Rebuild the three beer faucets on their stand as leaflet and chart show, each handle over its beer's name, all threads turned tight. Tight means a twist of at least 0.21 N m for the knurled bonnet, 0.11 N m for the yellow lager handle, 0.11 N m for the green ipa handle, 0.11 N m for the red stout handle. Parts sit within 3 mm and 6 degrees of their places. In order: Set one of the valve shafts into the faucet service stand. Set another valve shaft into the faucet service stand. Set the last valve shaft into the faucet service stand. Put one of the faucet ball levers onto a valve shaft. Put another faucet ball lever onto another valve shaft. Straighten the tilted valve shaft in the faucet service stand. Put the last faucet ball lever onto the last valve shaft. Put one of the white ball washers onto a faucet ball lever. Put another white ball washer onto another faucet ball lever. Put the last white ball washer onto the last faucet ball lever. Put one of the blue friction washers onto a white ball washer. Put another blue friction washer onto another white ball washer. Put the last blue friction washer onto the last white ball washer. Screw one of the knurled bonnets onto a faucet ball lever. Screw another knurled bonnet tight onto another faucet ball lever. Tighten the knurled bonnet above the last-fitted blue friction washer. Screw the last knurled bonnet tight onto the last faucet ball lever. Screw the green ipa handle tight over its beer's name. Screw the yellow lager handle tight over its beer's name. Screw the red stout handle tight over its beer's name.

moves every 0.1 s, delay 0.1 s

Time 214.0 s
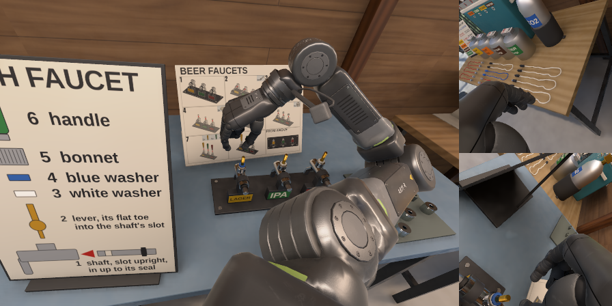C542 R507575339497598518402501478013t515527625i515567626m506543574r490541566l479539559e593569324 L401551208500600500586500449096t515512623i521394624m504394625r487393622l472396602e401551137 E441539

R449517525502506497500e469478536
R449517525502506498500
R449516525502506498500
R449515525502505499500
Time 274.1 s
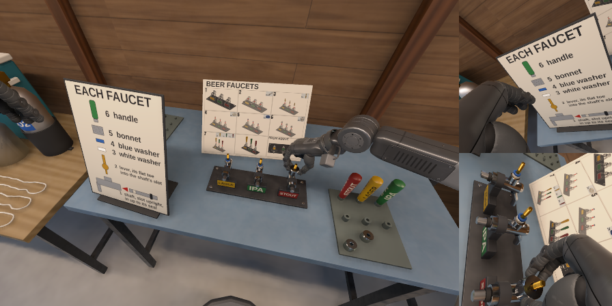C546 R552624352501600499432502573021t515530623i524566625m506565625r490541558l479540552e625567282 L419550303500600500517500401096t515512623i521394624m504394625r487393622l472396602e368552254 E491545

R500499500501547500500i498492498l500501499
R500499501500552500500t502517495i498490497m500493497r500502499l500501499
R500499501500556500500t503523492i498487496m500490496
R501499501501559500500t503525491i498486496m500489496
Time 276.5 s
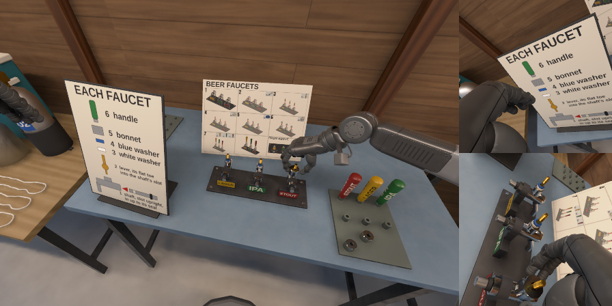C546 R552624352501600500408501539029t514524624i525569625m506568624r490543556l478542551e623568285 L419550303500600500517500401096t515512623i521394624m504394625r487393622l472396602e368552254 E491545

R500499499500441500500
R500499499500442500500t501502500i499499500m500502501r500497510l501498508e466506537
R500498499500463500500t501503500i499498500m500500501l501497509
R500498499500491500500t502516496i498492498m500493498r500498506l501499505
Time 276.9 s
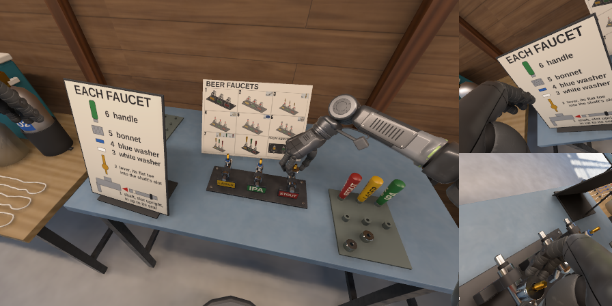C546 R552624351500600500407500464028t515525624i524568625m506568625r490542558l478541553e612573298 L419550303500600500517500401096t515512623i521394624m504394625r487393622l472396602e368552253 E491545

R501499499500523499500t503531489i498484495m499484494r500500498l500501499
R501500499500546499500t505541480i497478492m499480491l501500497
R501499499500556500500t505538481m499482492r500500497l501500498
R501499499501555500500t505536482m500482492r500500497l500500498
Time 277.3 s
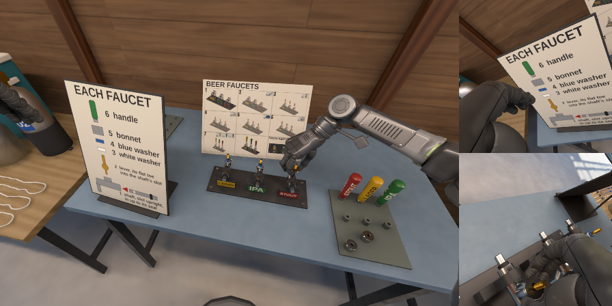C546 R552624352501600500402501481020t515531623i524566625m505566624r490540562l479540556e615572294 L419550303500600500517500401096t515512623i521394624m504394625r487393622l472396602e368552253 E491545

R500499500501550500500t505532486i497480493m501483493l500500498e522485472
R500499500501547500500t504526489i498484495m501486495r500500497l500500498
R500499500500544500500t503520492i498487496m500489496r500501497l500501498
R500500500500543500500t503514496i498490498m500492498l500501498
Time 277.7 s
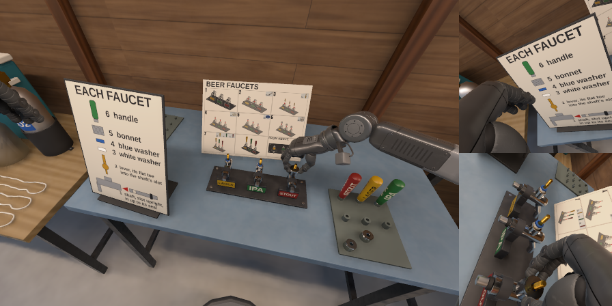C546 R552624352501600500413501549020t514531623i524566625m506566625r490540559l479540554e624567284 L419550303500600500517500401096t515512623i521394624m504394625r487393622l472396602e368552254 E491545

R500500500500542500500t502510497i498493498m500495498l500501498
R501500500500543500500t502508498i498494499m500496499r499501499
R501500501500546500500t502507499m500497499l500501499
R501499501501551500500t502510498i498493498m500495499r500501499
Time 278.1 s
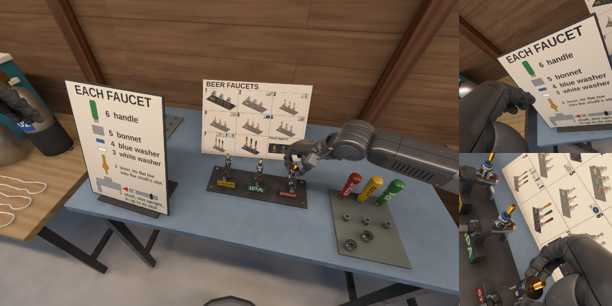C546 R552624351500600499454501589021t515530624i524566625m506566625r490541557l478541551e625567282 L419551303500600500517500401096t515512623i521394624m504394625r487393622l472396602e368552254 E491545

R501499501501557500500t501516495i498490497m500493497r500501499
R501499501500559500500t501515495i499491497m500494498
R501499501500544499500t500507498i499496499m500498499
R502499501500519499500t501500500i500501500m500501500r500499500
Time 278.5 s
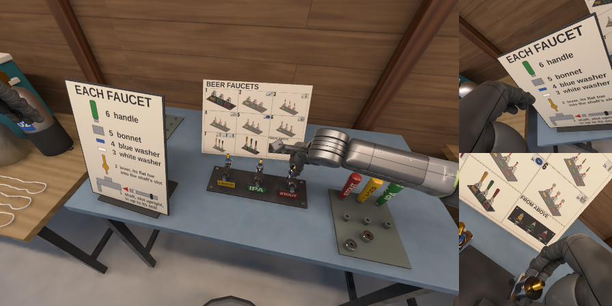C546 R552624352499600499525501597021t516529624i524565625m507565625r490542556l478542551e617575291 L419551303500600500517500401096t515512623i521394624m504394625r487393622l472396602e368552254 E491545

R502499501500486499500t501499500i500502500m500502500
R502499500500460500500t501499500i500503500m500503500
R502500499500447500500i500503500m500503500
R502500499500445500500t499500499i500503500e525477471
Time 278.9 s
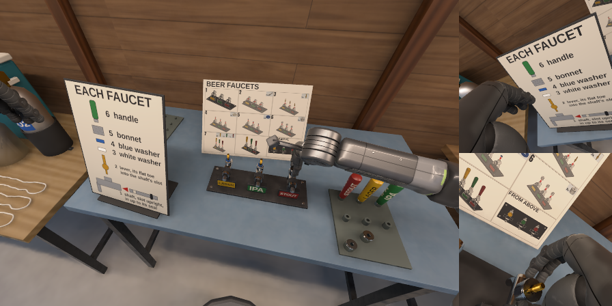C546 R552624352500600499520501598027t516525624i524567625m507567625r490542556l478542551e618575290 L419551303500600500517500401096t515512623i521394624m504394625r487393622l472396602e368552254 E491545

R500499499500448501500
R499498500500452501500t500499500
R499498500500455501500r500500502l500499501
R500498500500457501500
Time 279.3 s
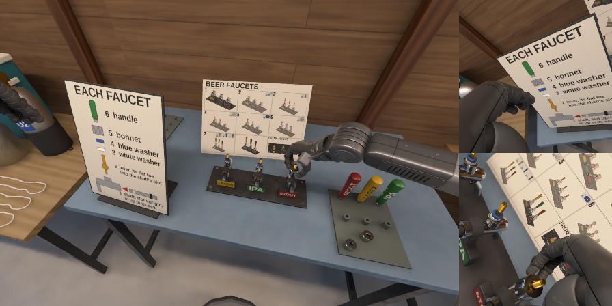C546 R552625351502600499452502588029t516525624i524570625m507569625r490542556l478542551e625567282 L419550303500600500517500401096t515512623i521394624m504394625r487393622l472396602e367552254 E491545

R500498501500458502500
R499498501500458502500
R499498500500455501500e488506518
R500498500500449501500r500500502l501500502
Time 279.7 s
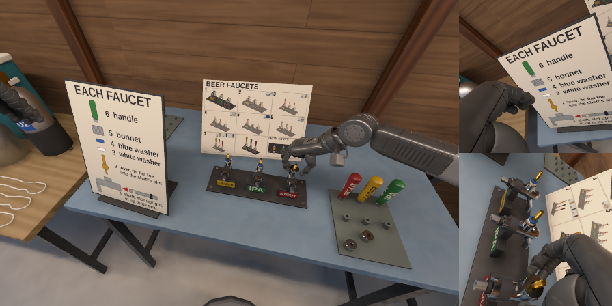C546 R552625352501600499412501547030t516525624i524570625m507569625r490541558l478541552e624568284 L419550303500600500517500401096t515512623i521394624m504394625r487393622l472396602e368552254 E491545

R500499500500444500500
R499499500500441500500e467508538
R499499499500449500500t499503500i500496500m500501500r500499507l500498506
R500498499500474500500t499504500
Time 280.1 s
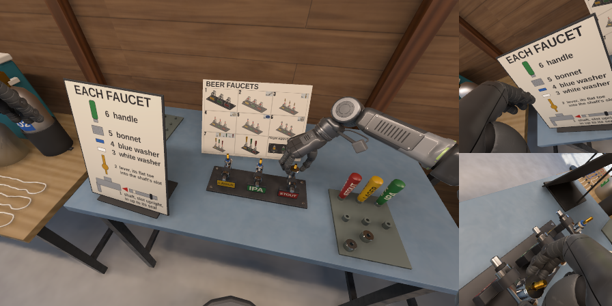C546 R552624352501600500403501475030t516525624i524570625m507569625r490541560l479541554e614571296 L419550303500600500517500401096t515512623i521394624m504394625r487393622l472396602e368552254 E491545

R501499499500504500500i500496500
R502499498500533499500t500506499i499497500m500496500r500500501
R501500498500551500500t502519494i498491497m499490497r500500497l501501498
R501499499501557500500t503525491i498487496m499487496
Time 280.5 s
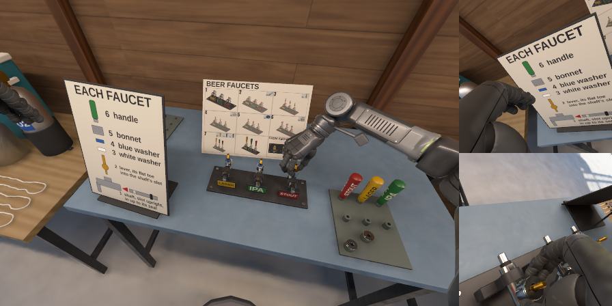C546 R552624351501600500405501470025t514528624i524567626m507569625r490540566l478539559e613571297 L419551303500600500517500401096t515512623i521394624m504394625r487393622l472396602e368552253 E491545

R500499500501554500500t504526490i498486495m499487495r500500497l501501497e525486469
R500499501501549500500t504527489i498484495m500485494r500500497
R500499501501544500500t504530487i497483494m500484493r500500497l500500498
R501499501501541500500t504531486i497482494r500500497l500500498
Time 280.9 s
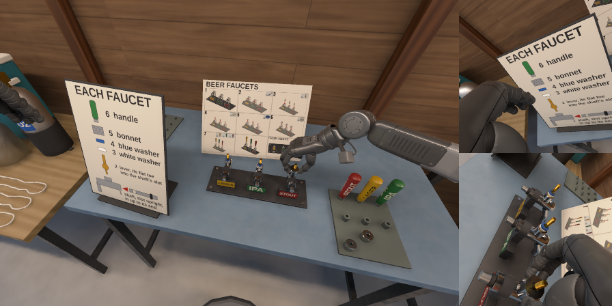C546 R552625352501600499409502541020t515531623i524566625m506567624r490540562l479540556e623567285 L419550303500600500517500401096t515512623i521394624m504394625r487393622l472396602e368552254 E491545

R501499501501541500500t504528488i497484495m499486495r500500497l500500498
R501499501501541500500t503524490i497486495m499488495l500501498
R501499501500542500500t503521492i497488496m500490496r500501497l500501498
R501499502500546500500t502519493i498489496m500491496l500501498
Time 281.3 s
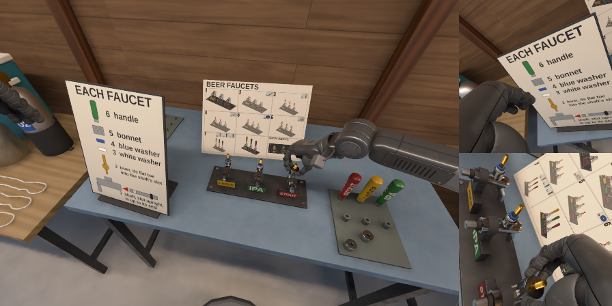C546 R552625351501600499444501583020t515531623i524566625m506567624r490540559l479540553e625566282 L419551303500600500517500401096t515512623i521394624m504394625r487393622l472396602e368552254 E491545

R501499502501550500500t502517494i498489497m500492497
R502499502501556500500t501517494i498490497r499501499l500501499
R502499502501558499500m500493498
R502498502500545499500t501519494r499502499
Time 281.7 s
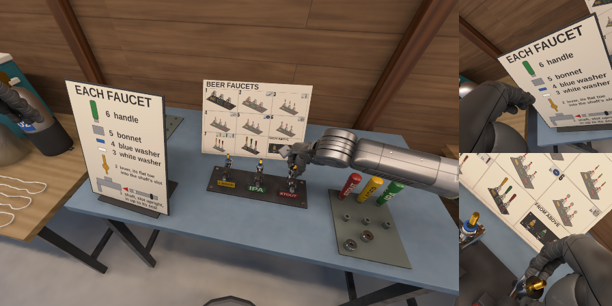C546 R552625351499600499507501600021t516530623i524566625m506566624r490541557l478541551e620572288 L419551303500600500517500401096t515512623i521394624m504394625r487393622l472396602e368552254 E491545

R502498501500523499500t501522492i498489497m500493497
R503498501t502523492i498490497m500492497
Rt503522492i498491497m500493497
hold
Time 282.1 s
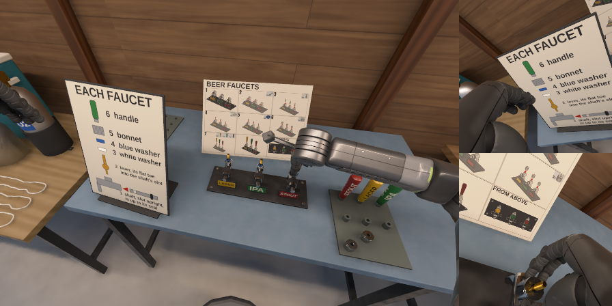C546 R552625351499600500546501589021t514529623i524564625m506565624r489543556l478542551e613577295 L419551303500600500517500401096t515512623i521394624m504394625r487393622l472396602e368552253 E491545

R503498501500499499500t502514496i499494498m500496498
R503498501500495499500t500503500i500498500m500499500
R503499501500486500500t499499500i500501500m500501500
R503499500499467500500t499500500i500502500m500502500
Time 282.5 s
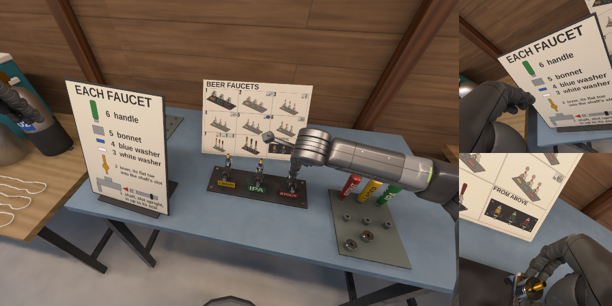C546 R552625352500600500544500590022t515528624i524565625m506565624r489543556l478542551e613577295 L419551303500600500517500401096t515512623i521394624m504394625r487393622l472396602e368552254 E491545

R502500499499451500500t499500499i500503500m500503500e529478470
R502500499500445500500m500501500
R501500499500446500500
R500499499500450500500e512484484
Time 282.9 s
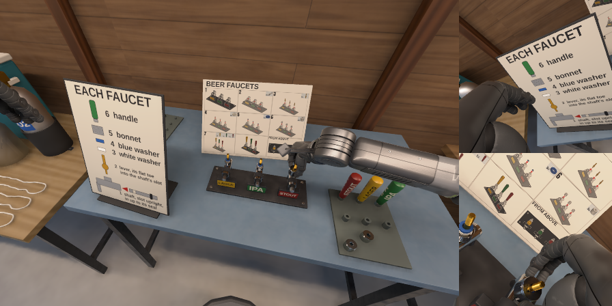C546 R552624352500600499490501600027t515526624i524568625m506568624r489543556l478542551e622570286 L419550303500600500517500401096t515512623i521394624m504394625r487393622l472396602e368552254 E491545

R499499499500455501500i500499500
R500499500500458501500
R500499500500458501500
R500498500500458501500i500498499
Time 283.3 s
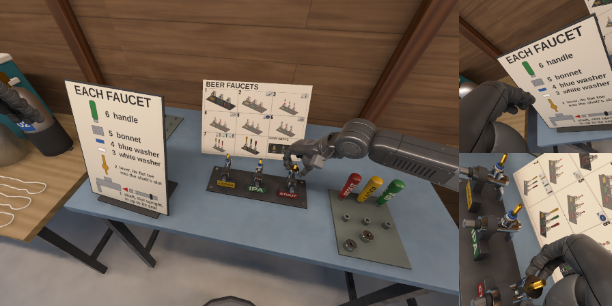C546 R552625352501600499434501575027t514526623i524568625m506567624r489543556l478542551e625566282 L419551303500600500517500401096t515512623i521394624m504394625r487393622l472396602e368552253 E491545

R499498499500457501500
R500499499499452501500i499497499
R500499499500446500500
R500499499500442500500i499497500m500499500
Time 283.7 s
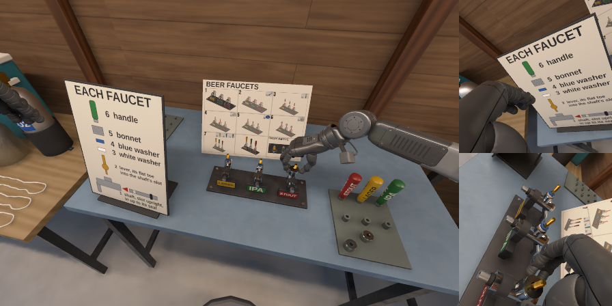C546 R552625352501600500403501524027t514526623i524568625m506568624r489543556l478542551e621568287 L419551303500600500517500401096t515512623i521394624m504394625r487393622l472396602e368552254 E491545

R500499499500442500500t501499501i500501501m500502501r500497507l501498507e466506538
R500499499500460500500t501502501i500502501r501497510l501497509
R500499499500488500500
R501499499500520499500t501506499i500495499m500496499r500500503l500500502
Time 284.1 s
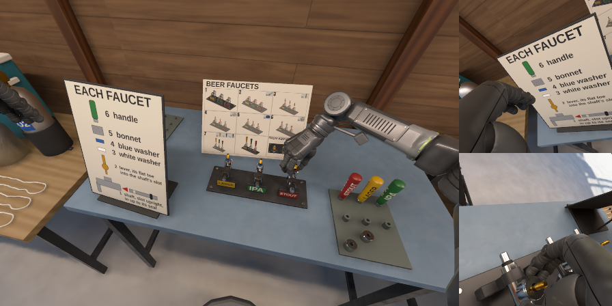C546 R552624351500600500411500454028t515526624i524569626m506569625r490540562l479539557e610571300 L419550303500600500517500401096t515512623i521394624m504394625r487393622l472396602e368552253 E491545

R501499498500544499500t502521493i499487496m500488496r500501499l500501498
R501499498500555500500t504535485i498480494m500481493r500500497
R501499499501556501500t505538481i497479493m499481492r500500497l501500497
R500498499501551501500t506536482r500500497l501501498e521486473
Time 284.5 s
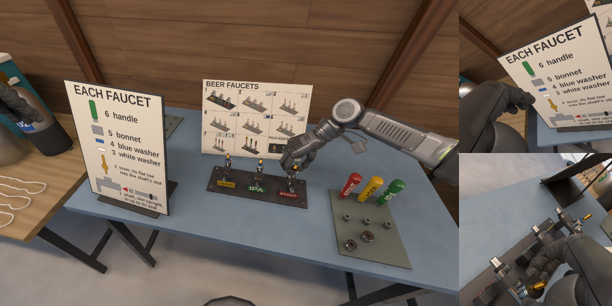C546 R552625351501600500400501499020t514531623i525566625m506567624r490541564l479540558e618570292 L419550303500600500517500401096t515512623i521394624m504394625r487393622l472396602e368552253 E491545

R500499500501547500500t506533485i496481494r500500497l501501498
R500499500500543500500t505527489i496484495m501485495r500500497l500500498
R500499500500541500500t504522492i497487496m501489496r500500497l500500498
R500499500500540500500t503516495i498490497m501492497l500500498e502504495
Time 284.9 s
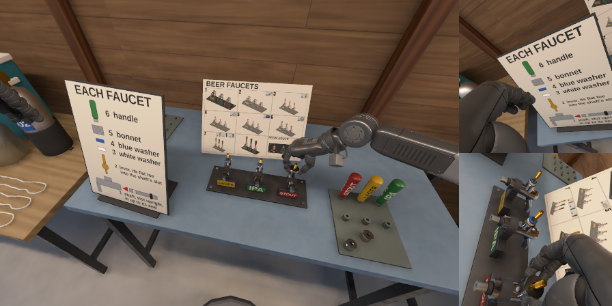C546 R552625352501600499420501560019t515531623i524566625m505565625r490540560l479540555e625565283 L419550303500600500517500401096t515512623i521394624m504394625r487393622l472396602e368552254 E491545

R500499500501541500500t502511497i498492498m500495498r500501497l500501498
R501499501500544500500t502507498i498494499m501497499l500501498
R501499501500550500500t501505499i499495499m501498499l500501498
R501499501500555500500t501506498r499501499
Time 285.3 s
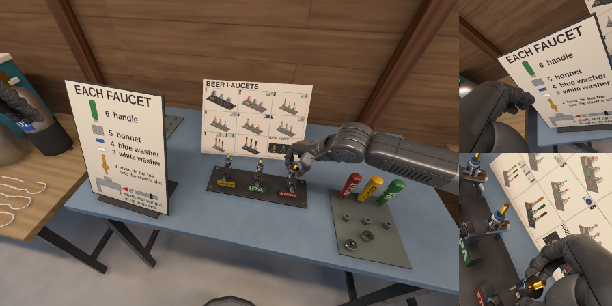C546 R552625351500600499464501593021t516530624i524566626m506566625r490541557l479541552e625567283 L419550303500600500517500401096t515512623i521394624m504394625r487393622l472396602e368552254 E491545

R501499501501558499500t500510498i499494498m500497499
R501499501501550499500t500506498i499496499m500498499r500501500
R501499501501527499500t500502500i499500500m499500500r501500500
R501499501500497499500t502500500i500502500m500502500
